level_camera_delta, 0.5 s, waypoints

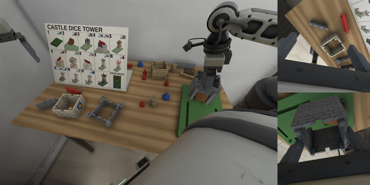R 274 278 309, 25 96 -12, 41 1 91, 88. L -423 203 310, 0 100 0, 83 0 56, 110. Base. Head -34 49. Camera 423, 0 75 66, 100 0 0

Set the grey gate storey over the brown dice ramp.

R537506520501490499490 L500500500 B500500500
